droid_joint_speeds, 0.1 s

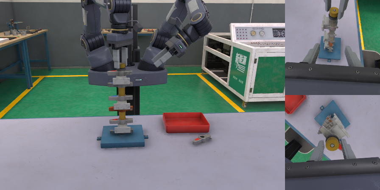R joints -28 50 -7 57 -13 81 150, 570 -28 331, 0 0 -100, 83 -56 0, 42. L joints 3 39 -2 74 33 72 75, 565 114 338, 2 -77 -64, -100 -3 0, 62. Torso joints 498. Base. Camera 1557 -2 548, -94 6 -33, 6 100 0

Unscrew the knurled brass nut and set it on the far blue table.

[0.02, 0.02, 0.03, -0.04, -0.02, 0.04, 0.24, 0.99, 0.00, 0.00, 0.00, 0.00, 0.00, 0.00, 0.00, 0.43, 0.001, 0.000, 0.000, 0.00]
